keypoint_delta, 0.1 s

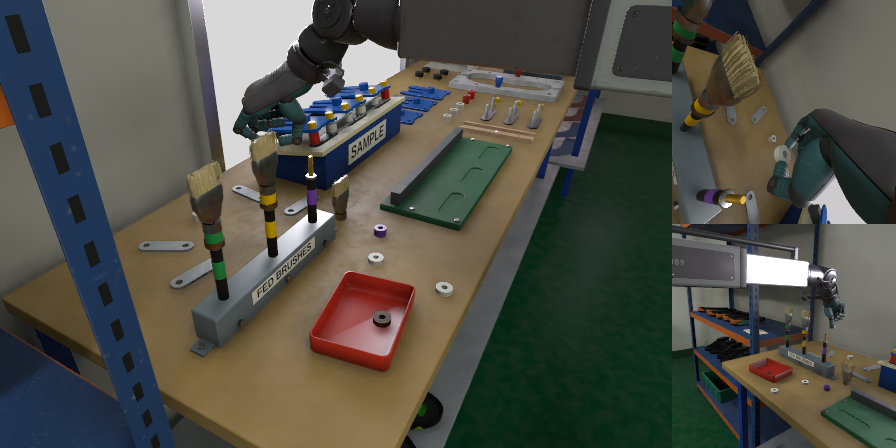R -102 299 714, -1 97 25, -100 -1 -2, 5, tips 18 30 104, 18 67 105, 7 33 78, -8 29 70, -17 31 62. Camera 480, 0 53 85, 100 0 0

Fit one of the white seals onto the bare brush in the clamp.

R513480502506499498515499505t501501499i500499499m500500500r500500499l500500501
